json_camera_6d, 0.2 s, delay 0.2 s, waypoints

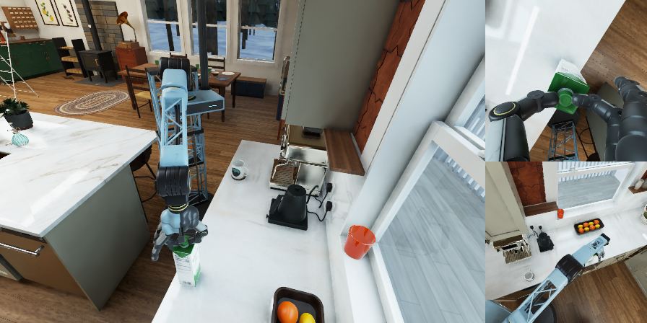R -203 284 762, -5 83 55, -97 9 -22, 20, tips 0 -24 156, 30 95 176, 0 19 158, -30 96 176. Camera 897, 4 -83 -56
{"arm": {"position": [-0.203, 0.284, 0.762], "rotation": [0.227, 0.547, -0.806, -0.973, 0.085, -0.216], "gripper": 0.020, "thumb": [0.000, -0.024, 0.156], "index": [0.030, 0.095, 0.176], "middle": [0.000, 0.019, 0.158], "ring": [-0.030, 0.096, 0.176]}}

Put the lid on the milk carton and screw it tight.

{"arm": {"position": [-0.203, 0.296, 0.771], "rotation": [0.063, 0.556, -0.829, -0.997, -0.007, -0.080], "gripper": 0.006, "thumb": [0.000, -0.010, 0.151], "index": [0.030, 0.096, 0.176], "middle": [0.000, -0.003, 0.147], "ring": [-0.030, 0.096, 0.176]}}
